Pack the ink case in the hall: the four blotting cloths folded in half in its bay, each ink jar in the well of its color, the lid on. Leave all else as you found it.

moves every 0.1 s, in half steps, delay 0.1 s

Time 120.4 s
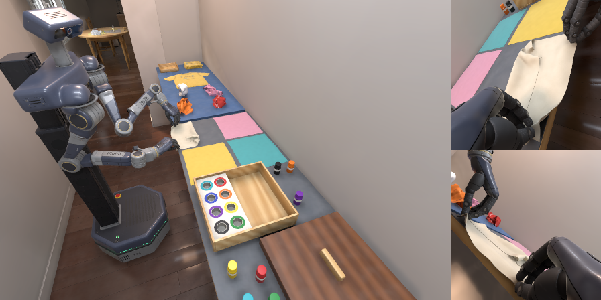C538 R422687485544571555544429555000t516538625i521553626m503553627r487549622l473550610e315667433 L411683540500600500409500540000t516454623i520439625m504445625r488448622l473446609e354660494

Rt499508499i500495499m501498498
Rt500508499i499497499m501496498
Rt502518493i498490496m501492497
Rt504530484i498483492m501488494
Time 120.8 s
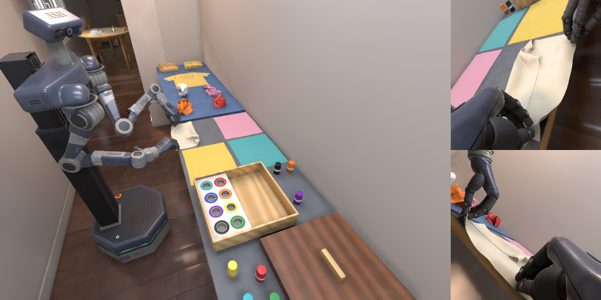C538 R423687485545571555544429555000t514542626i522551626m504552626r487547622l473549610e315667433 L411683540500600500409500540000t516454623i520439625m504445625r488448622l473446609e354660494

Rt506540478i497477489m501484493
R498504498i498477488
hold
Rt507535481
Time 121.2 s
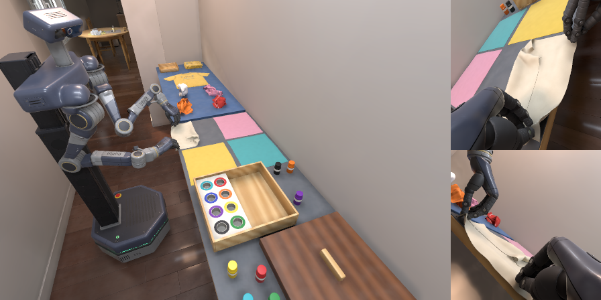C538 R423687485545570555544429555000t513548623i522549625m505552627r487547622l473549610e315667433 L411683540500600500409500540000t516454623i520439625m504445625r488448622l473446609e354660494

Ri496478489m500484491
hold
Rm501484491
Rt508533481
